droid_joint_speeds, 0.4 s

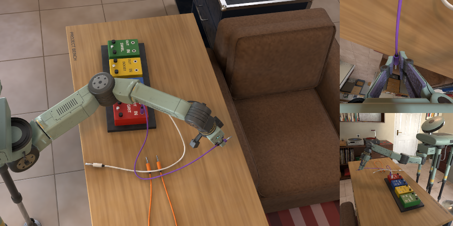R joints -29 105 82 71 101 87 111, 930 -65 99, 46 9 -88, -40 91 -11, 13. Torso joints 591. Base. Camera 468 -905 1540, 17 56 -81, 97 -21 6

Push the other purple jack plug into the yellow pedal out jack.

[-0.28, 0.14, -0.22, 0.23, -0.05, 0.04, -0.68, 1.00, 0.000, 0.000, 0.000, 0.000]
